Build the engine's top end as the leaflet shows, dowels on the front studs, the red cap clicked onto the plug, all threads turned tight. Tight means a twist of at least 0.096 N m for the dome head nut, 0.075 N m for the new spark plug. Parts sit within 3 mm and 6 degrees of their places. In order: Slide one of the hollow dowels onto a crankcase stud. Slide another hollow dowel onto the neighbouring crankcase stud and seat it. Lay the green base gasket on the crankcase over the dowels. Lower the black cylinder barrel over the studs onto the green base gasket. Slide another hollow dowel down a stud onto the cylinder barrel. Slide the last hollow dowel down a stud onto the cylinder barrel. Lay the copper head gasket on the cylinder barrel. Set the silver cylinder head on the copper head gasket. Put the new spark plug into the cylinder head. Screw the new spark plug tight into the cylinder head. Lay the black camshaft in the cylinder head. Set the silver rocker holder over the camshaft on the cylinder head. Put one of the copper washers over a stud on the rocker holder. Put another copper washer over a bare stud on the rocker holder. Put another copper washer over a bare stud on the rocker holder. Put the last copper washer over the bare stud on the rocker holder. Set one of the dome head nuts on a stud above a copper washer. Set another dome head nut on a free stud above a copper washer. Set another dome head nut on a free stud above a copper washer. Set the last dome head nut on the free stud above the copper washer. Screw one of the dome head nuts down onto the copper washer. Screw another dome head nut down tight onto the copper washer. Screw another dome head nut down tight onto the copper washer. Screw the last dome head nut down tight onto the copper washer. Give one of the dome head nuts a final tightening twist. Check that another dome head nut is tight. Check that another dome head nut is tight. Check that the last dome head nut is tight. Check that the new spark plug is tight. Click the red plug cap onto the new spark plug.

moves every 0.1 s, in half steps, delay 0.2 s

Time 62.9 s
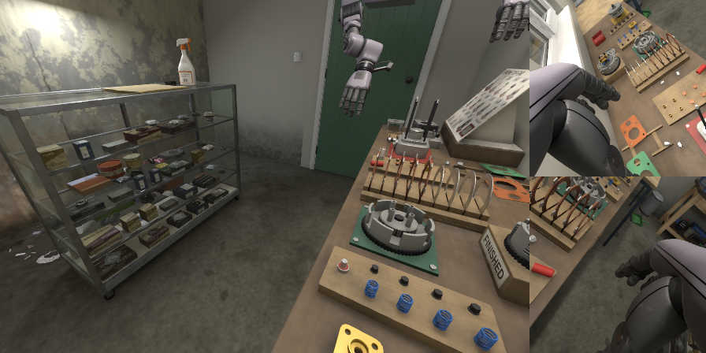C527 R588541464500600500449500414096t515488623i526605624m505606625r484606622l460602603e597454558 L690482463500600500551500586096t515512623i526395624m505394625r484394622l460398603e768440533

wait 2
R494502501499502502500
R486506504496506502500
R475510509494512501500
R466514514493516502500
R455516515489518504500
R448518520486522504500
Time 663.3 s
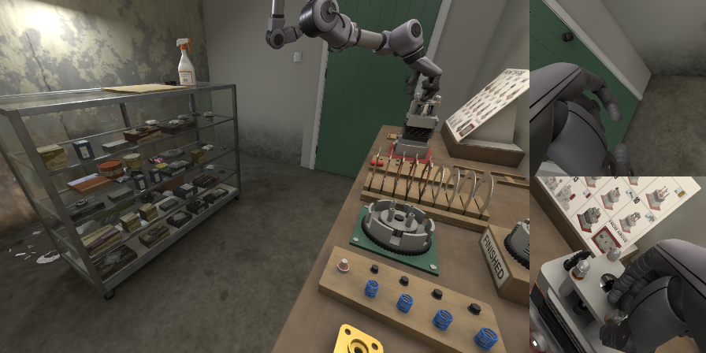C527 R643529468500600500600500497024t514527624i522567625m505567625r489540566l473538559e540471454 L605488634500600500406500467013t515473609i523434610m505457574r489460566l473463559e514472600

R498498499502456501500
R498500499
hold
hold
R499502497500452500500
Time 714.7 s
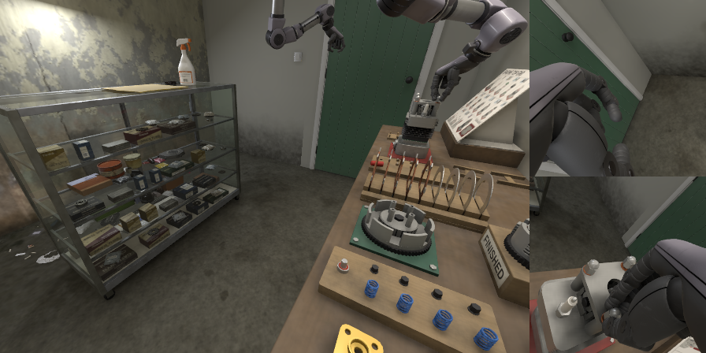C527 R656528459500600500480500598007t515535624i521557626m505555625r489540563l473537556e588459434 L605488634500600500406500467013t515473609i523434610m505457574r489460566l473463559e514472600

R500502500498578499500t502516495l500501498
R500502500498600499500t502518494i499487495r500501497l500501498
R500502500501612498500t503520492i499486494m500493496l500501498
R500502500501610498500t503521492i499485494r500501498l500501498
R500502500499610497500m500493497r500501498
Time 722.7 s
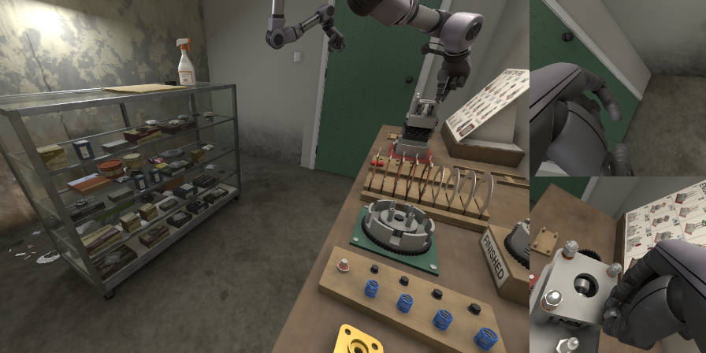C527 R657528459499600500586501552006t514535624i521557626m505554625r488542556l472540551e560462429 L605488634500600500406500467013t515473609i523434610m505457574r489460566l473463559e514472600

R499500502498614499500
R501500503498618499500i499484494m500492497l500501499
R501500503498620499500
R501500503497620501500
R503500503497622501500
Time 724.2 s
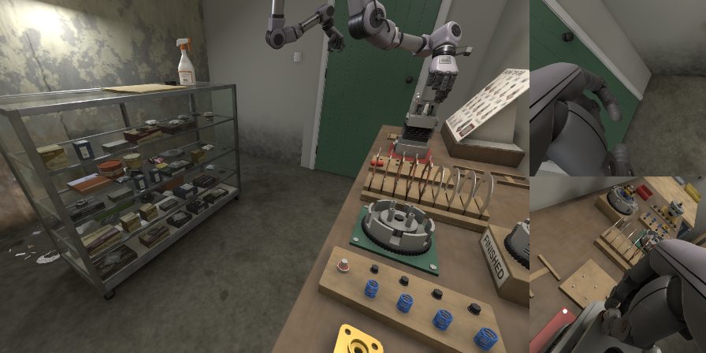C527 R657528459500600500464500407005t514535625i521557626m505554625r488542556l472540550e585470476 L605488634500600500406500467013t515473609i523434610m505457574r489460566l473463559e514472599

R504500502500498500500t501502500i500498500m500499500
R502500501500496500500t500499500i500501500m500501500
R502500501500494500500
R502500501500486500500t500500499i500501499m500501499
R502500501500474500500t500500499m500501500
R502500501500454500500t500496500i500504500m500504500
R501500503500432500500t501493500i501508499m500510500r500499504l500498504
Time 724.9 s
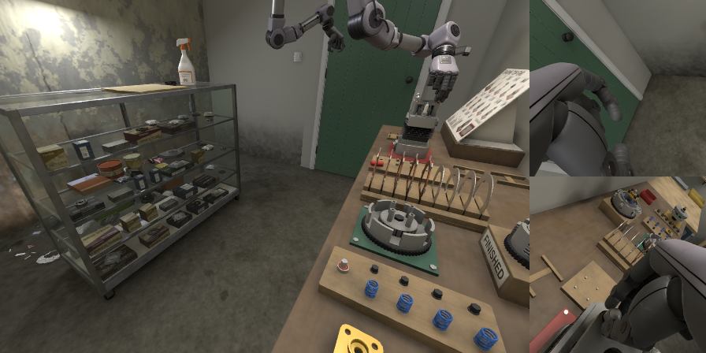C527 R657528459500600500472500404010t514532625i521559626m505556626r488542556l472540550e582471475 L605488634500600500406500467013t515473609i523434610m505457574r489460566l473463559e514472600

R499502502500408500500t501493500i501508499m500512499r500498506l500499504
R497502501500390500500t501497500i500505499r500498507l500499505
R498500499500382500500t501500500i500501500m500502500r500499505l500499505
R498500499501384498500r500500504
R498500499503382499500t500501500m500498500l500499503
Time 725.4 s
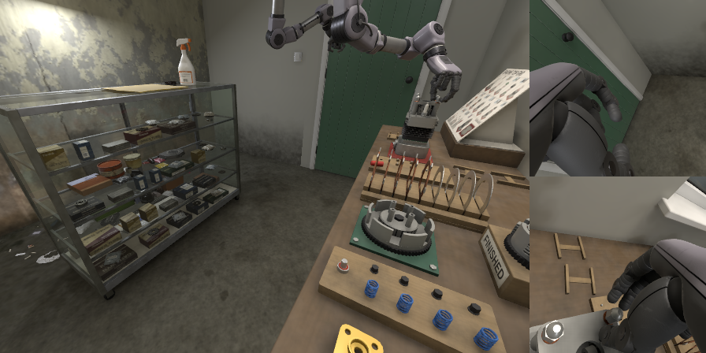C527 R657529460499600500549500413027t515526625i522567625m505569625r489540563l473539555e562474466 L605488634500600500406500467013t515473609i523434610m505457574r489460566l473463559e514472600

R496500498503382499500
R498498499503380499500
R498500499503380499500l500500501
R500500500502386501500
R499498497502390501500
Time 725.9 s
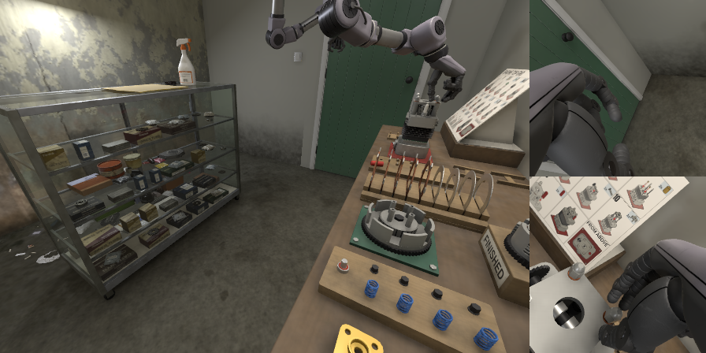C527 R656529460499600499600501494025t515527625i522567625m505567625r489540566l473538559e553470445 L605488634500600500406500467013t515473609i523434610m505457574r489460566l473463559e514472600

R501498498504392502500
R499500497504392502500
R500496500504400502500
R500496500504416502500
R500498500504442502500
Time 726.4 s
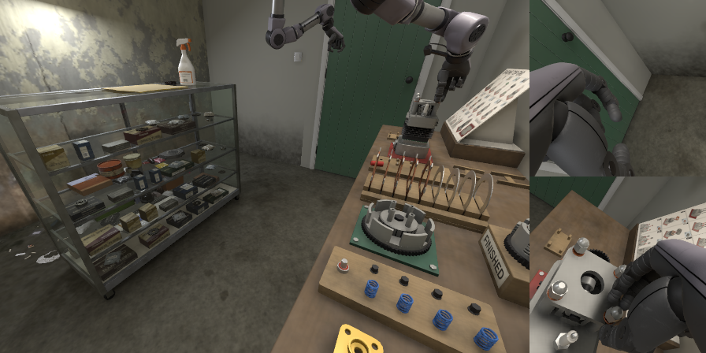C527 R656529459501600499556501583025t515527625i522567625m505567625r489540566l473538560e568458425 L605488634500600500406500467013t515473609i523434610m505457574r489460566l473463559e514472600

R500498500501476503500
hold
hold
Rt500501500
Rt500504500i500496500m500497500
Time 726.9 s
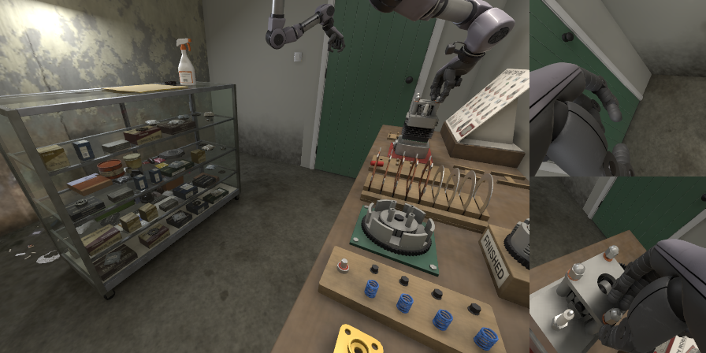C527 R656528459500600500516500599025t515527625i522567625m505567625r489540566l473538560e578458427 L605488634500600500406500467013t515473609i523434610m505457574r489460566l473463559e514472599

Rt500506500i500495500m500495500
Ri500495500
Rt500505500i500495500m500495500
Rt500505500i500495500m500495500
Rt500505500i499495500m500495500
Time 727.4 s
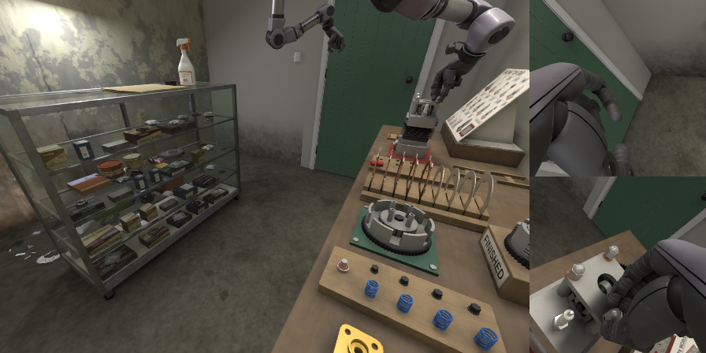C527 R656528459500600500516500599013t515533625i522561625m505562625r489540566l473538560e579458427 L605488634500600500406500467013t515473609i523434610m505457574r489460566l473463559e514472600

Rt500500499m500495500
Rt501506498i500497499m500498499
Rt501515495i499493497m500496497r500500498l500500498
Rt502523492i499490496m500493496r500500497
R500500500500504500500t503523492i499489496m500492496l500500497
R502500501500514500500m500491496r500500497
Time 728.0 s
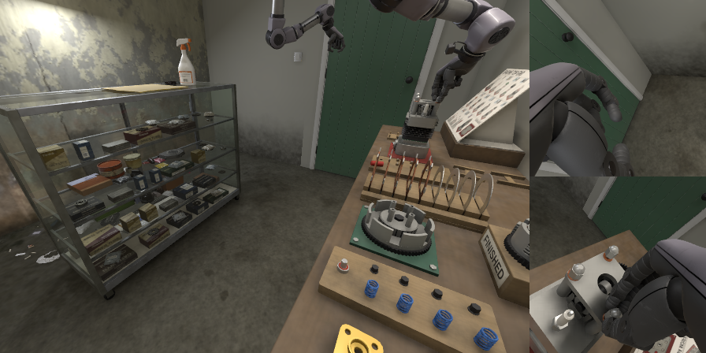C527 R656528459500600500516500599008t515535624i521558625m505558625r489540565l473538559e579458427 L605488634500600500406500467013t515473609i523434610m505457574r489460566l473463559e514472600

R502500501500534500500r500500497l500500498
R502500501500558500500l500500498
R501502503500578500500r500500497l500500498
R501502503500592500500
R501500503500600500500i499488495m500492496r500501497l500501498
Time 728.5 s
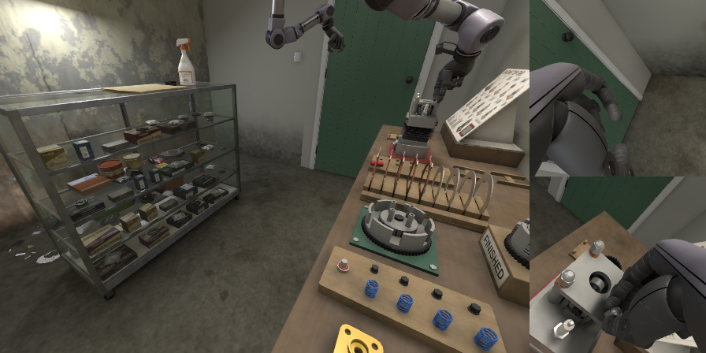C527 R656528459499600500554501584006t515536624i521558626m505557625r489540560l473538555e569458424 L605488634500600500406500467013t515473609i523434610m505457574r489460566l473463559e514472600

R502500501498602499500
R502500501498602499500
R502500501498604499500t501521492r500501499l500501498
R502502501498602499500
R502502501498604499500
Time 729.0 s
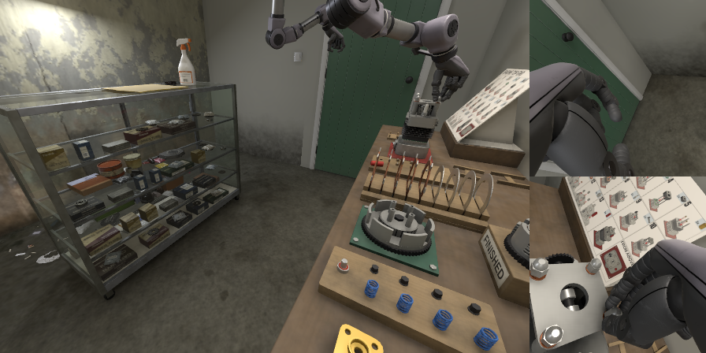C527 R656528460499600501600501505006t515536624i521558625m505557625r488542557l473539553e554468441 L605488634500600500406500467013t515473609i523434610m505457574r489460566l473463559e514472600

R503500499498602499500
R503500499497604501500
R503500499499604502500
R501500498499606502500
R501500498499604502500
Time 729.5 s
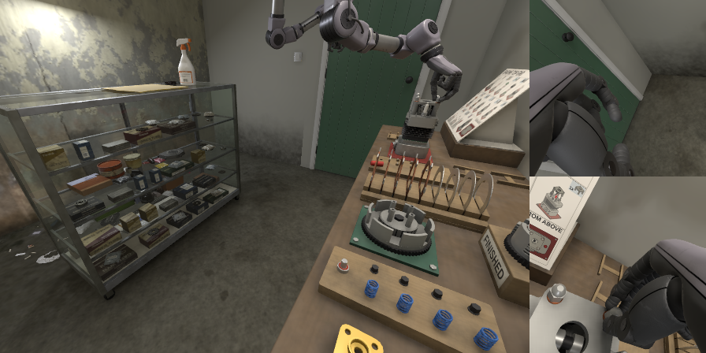C527 R657528460500600501569500427006t514536624i521558625m505557625r488542556l472540551e557474461 L605488634500600500406500467013t515473609i523434610m505457574r489460566l473463559e514472599

R501500498499602502500
R501500498498598504500
R499500497498584504500
R499500497499560502500
Rt504521492i499489496r500501499l500501499
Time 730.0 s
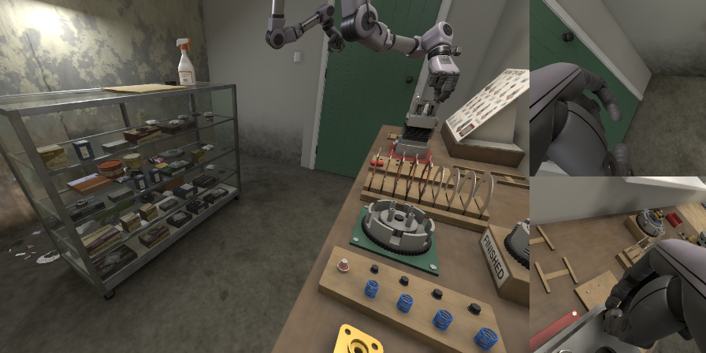C527 R657529459501600500483500401006t514536624i521557625m505558625r488542556l472540551e578472475 L605488634500600500406500467013t515473609i523434610m505457574r489460566l473463559e514472599

hold
hold
Rt503515495i499492497m500494497
Rt501504499i500498499m500498499
R498500499499498502500t499500500i500501500m500501500
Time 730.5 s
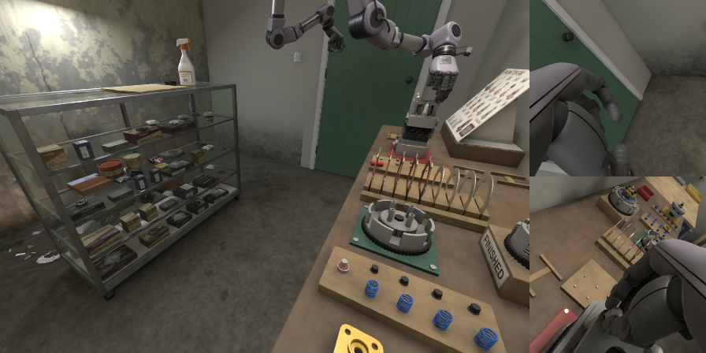C527 R657529459500600500465500406006t514536624i521558625m505557625r488543556l472540550e585470476 L605488634500600500406500467013t515473609i523434610m505457574r489460566l473463559e514472600

R498500499499494502500t499500500
R500500500500486500500t500500499i500501500m500501500
R500500500500474500500t500500499i500501500m500501500
R499500502500454500500t500498499i500503500m500504500
R499502502500432500500t500493500i501506500m500508500r500498504l500498503
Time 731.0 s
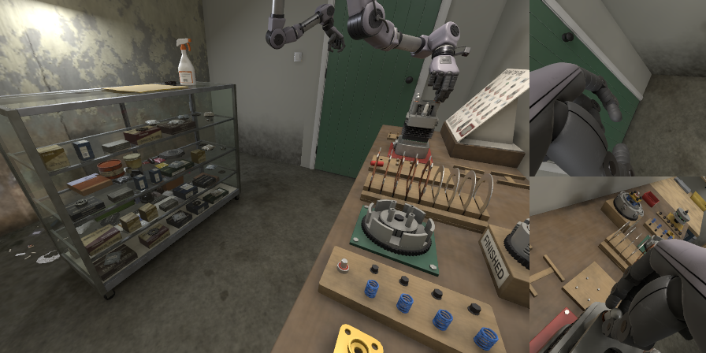C527 R657528459500600500472500404011t514533625i522559625m505559625r488543556l472540550e584471476 L605488634500600500406500467013t515473609i523434610m505457574r489460566l473463559e514472600

R498502499502410501500t501493500i501506500m500509500r500497506l501497505
R498500499503394499500t501496500m500504500r500497507l501498506
R500498500501390498500r500499506l500499505
R499500502501388498500r500500504l500500504
R500500500501386498500r500500503
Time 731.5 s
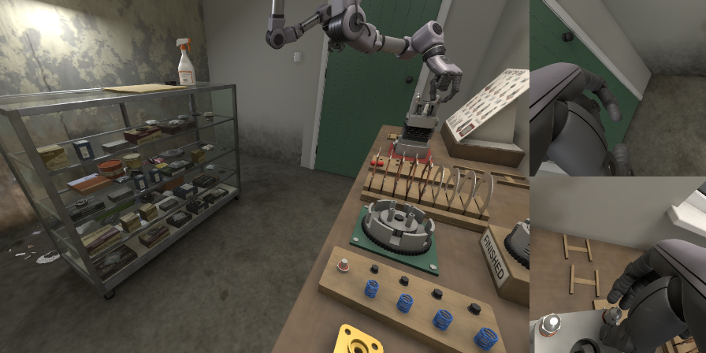C527 R657529459499600500547501412025t515527624i522566625m505568625r489540562l473538556e567474470 L605488634500600500406500467013t515473609i523434610m505457574r489460566l473463559e514472600

R498498499501388498500
R500498500503388499500
R500500500503386499500
R501498498503388499500
R500498500504394500500
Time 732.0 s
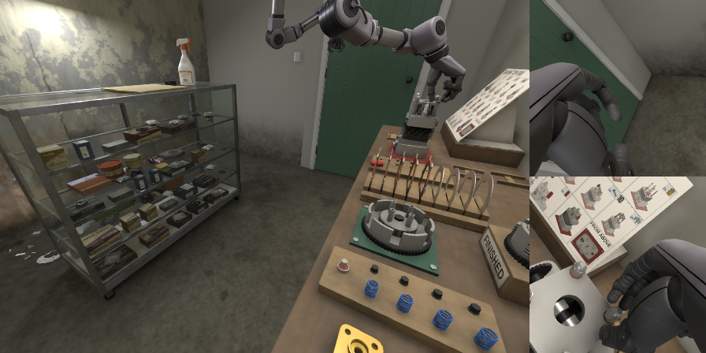C527 R657529460499600499600501498024t515527624i522566625m505567625r489540566l473538559e553470447 L605488634500600500406500467013t515473609i523434610m505457574r489460566l473463559e514472600

R500498500504394502500
R501498498502394501500
R501496498502404501500
R500496500504418502500
R502496501504448502500
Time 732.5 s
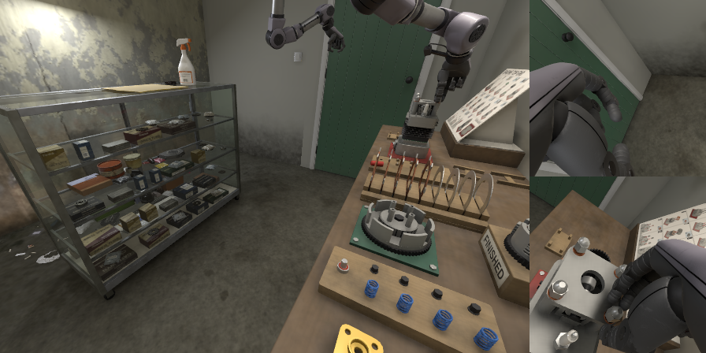C527 R656529459501600498556501583024t515527624i522566625m505567625r489540566l473538559e566459426 L605488634500600500406500467013t515473609i523434610m505457574r489460566l473463559e514472600

R502496501504480502500
hold
hold
Ri500499500
Rt500504500i500495500m500496500
hold
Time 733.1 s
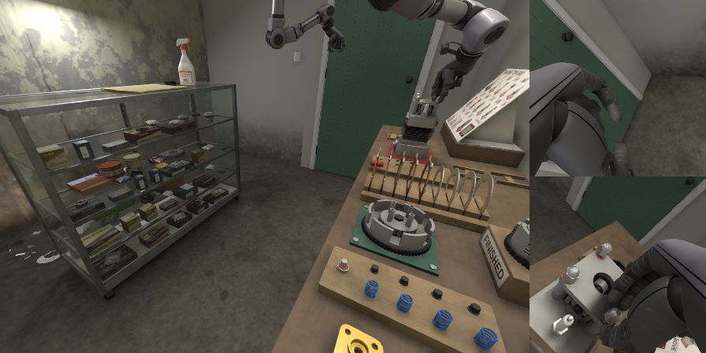C527 R656528459500600500528500596024t515527624i522566625m505567625r489540566l473538559e576457426 L605488634500600500406500467013t515473609i523434610m505457574r489460566l473463559e514472600

Rt500504500i500495500m500496500
Rt500504500i499495500m500496500
Ri500495500m500496500
Rt500503500i499494500m500496500
Rt500499500i500499499m500496500
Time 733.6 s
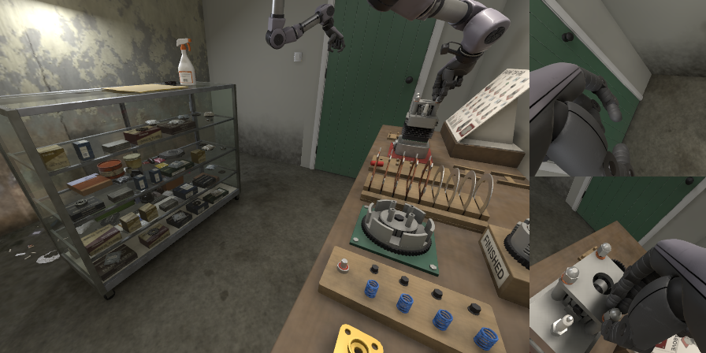C527 R656528459500600500528500596013t515532624i522559626m505561625r489540566l473538559e576457426 L605488634500600500406500467013t515473609i523434610m505457574r489460566l473463559e514472600

Ri500500499m500496500
Rm500495500
Rt501506499i500495499m500498499
Rt501512497i499492498m500496497r500500497l500500498
hold
R500502500500506500500t501512496i499492497m500496497r500500497l500500497
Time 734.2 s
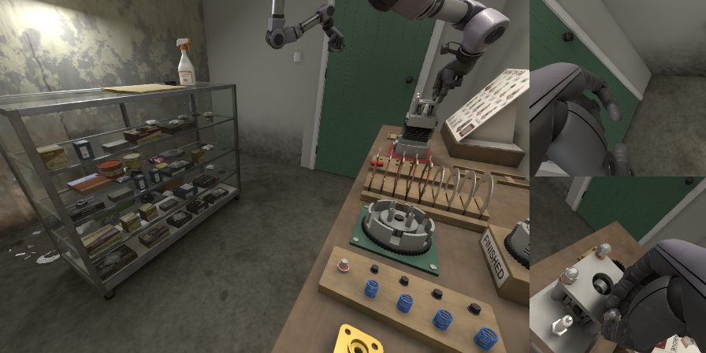C527 R656528460500600500528500596009t515533624i521558625m505556625r489540566l473538559e576457426 L605488634500600500406500467013t515473609i523434610m505457574r489460566l473463559e514472600

R500502500500518500500t502514496i499491497m500495498r500500497
R500502500500540500500t502514495i499490497m500495498r500500497l500500498
R500502500497562501500t503516494i499489496m500494497r500500497l500500498
R500502500497580501500t503518493i499488495m500494497r500501497l500500498
R500502500498594499500t503519493i499487495m500493497l500501498
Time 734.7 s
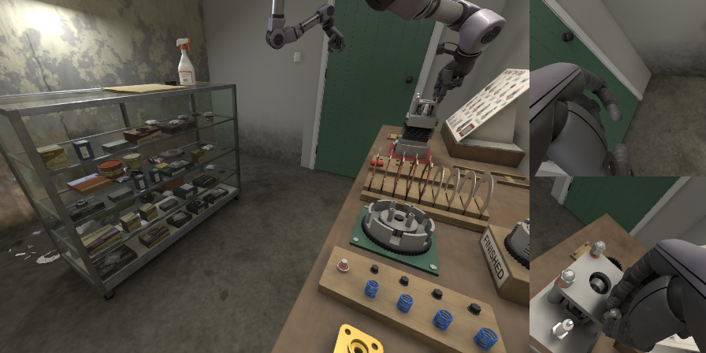C527 R656528459500600500543500590007t514535624i521557626m505556624r489540561l473538556e572457425 L605488634500600500406500467013t515473609i523434610m505457574r489460566l473463559e514472600

R500502500499604497500r500501498l500501498
R500502500499606497500r500501498l500501498
R500502500498610499500
R502502501498612499500
R502502501498614499500m500494497r500501499l500501499
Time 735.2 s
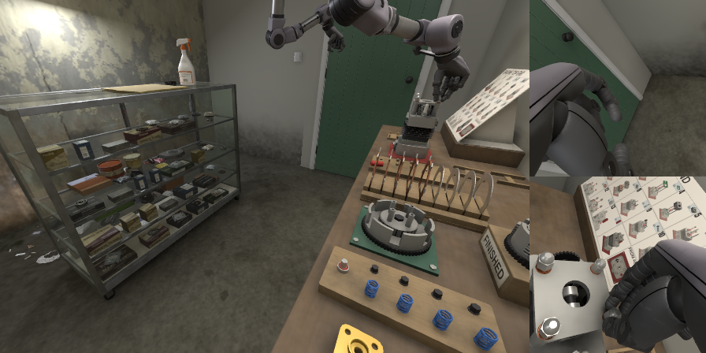C527 R657529459499600500597501525006t515535624i521557625m505555624r488541557l473539552e555466436 L605488634500600500406500467013t515473609i523434610m505457574r489460566l473463559e514472600

R502502501498618499500
R502502501498614499500
R502502501499614502500
R502502501499618502500
R502500501497618501500
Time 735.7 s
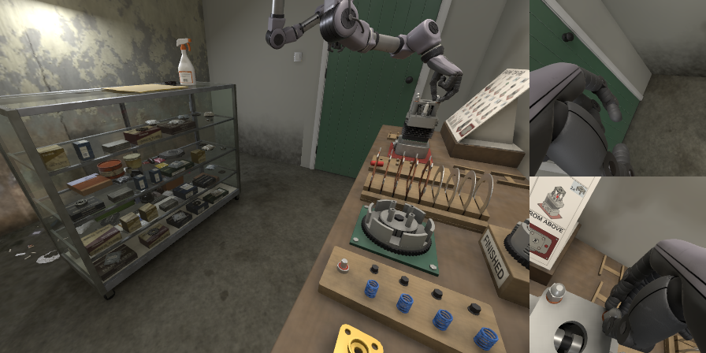C527 R657529459500600501569500428006t515535624i521557625m505555624r488543556l472540551e559474463 L605488634500600500406500467013t515473609i523434610m505457574r489460566l473463559e514472599

R502500501497604501500
R502500501499588502500
R500500500499562502500
R500500500499530502500
hold
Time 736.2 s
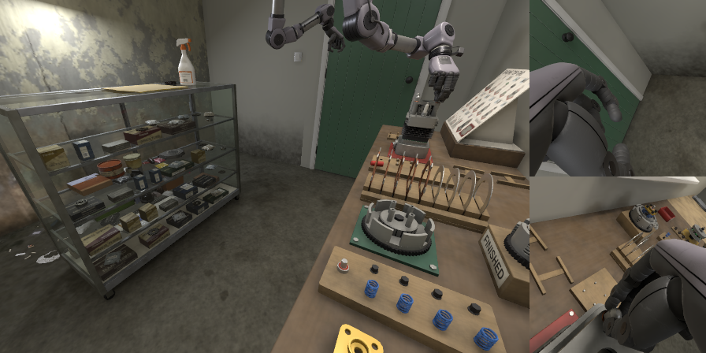C527 R657529459500600500477500403006t514535624i521557625m505555624r488543556l472540551e582471475 L605488634500600500406500467013t515473609i523434610m505457574r489460566l473463559e514472599

Rt503517494m500495498l500501500
Rt503513496i499490496m500498499
Rt501507498i500495498m500499499
Rt500501500i500499500m500499500l500499500
R500502500501498498500t500499500i500501500m500501500
R502502501501496498500
R502502501500490500500t500499500i500501500m500501500
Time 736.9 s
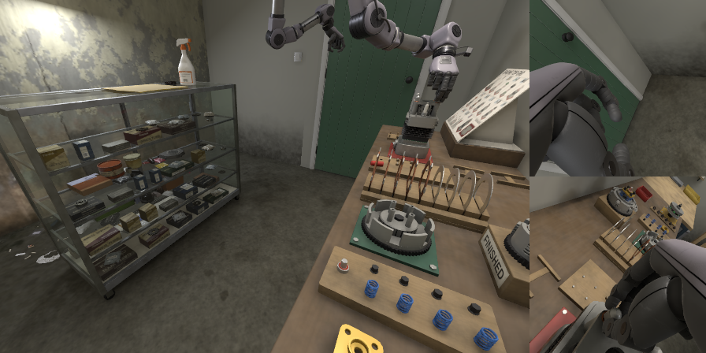C527 R657529459500600499465499406008t514534624i521558626m505556625r488543556l472540551e586470476 L605488634500600500406500467013t515473609i523434610m505457574r489460566l473463559e514472600

R502500501500480500500m500501500
R500500500500464500500t500495500i500505500m500505500
R500500500500444500500t501494500i501509499m500510500r500498505l500499504
R500500500502422501500i501507499m500510500r500499505
R500500500500406500500t501498500i500503500m500505501r500499505l500499505
